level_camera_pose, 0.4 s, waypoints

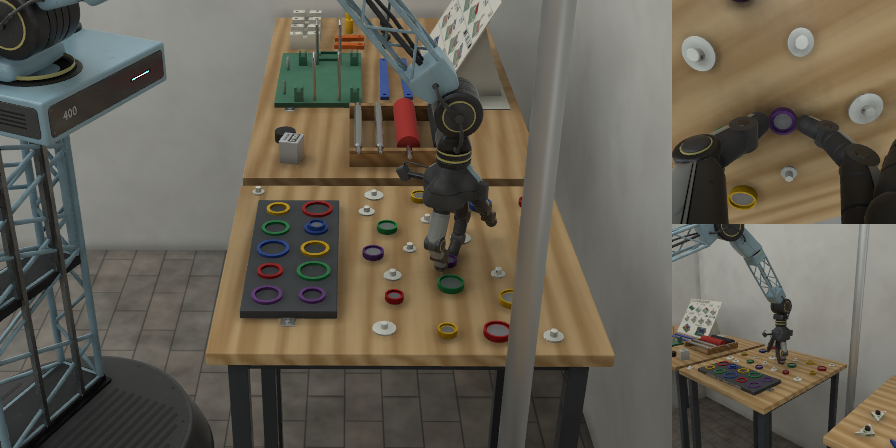R 197 907 1521, 0 100 0, 50 0 86, 28, tips 0 -28 176, 30 124 157, 0 23 178, -30 124 157. Camera 934, 0 49 87, 100 0 0
R549727630500600500550500586028t500500500i500500500m500500500r500500500

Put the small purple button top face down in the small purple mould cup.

R545718628501600500551500586013t500502499i500496504m500496498r500496504
